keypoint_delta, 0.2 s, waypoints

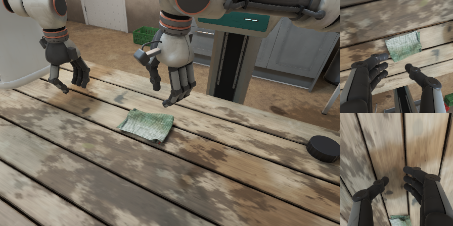R -306 353 582, 0 100 0, 50 0 87, 32, tips 0 -26 145, 23 24 147, 0 24 146, -23 24 147. L -6 269 421, -11 99 8, -71 -14 70, 38, tips 0 29 145, 23 -26 147, 0 -27 147, -23 -27 147. Base. Camera 402, 1 62 78, 100 -2 0

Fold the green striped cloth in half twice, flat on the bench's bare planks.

R500500500498500496502500504t500500500i500501500m500500500r500500500 L477508512518502505492498495t500498500i500503500m500503500r500504500 B500500500
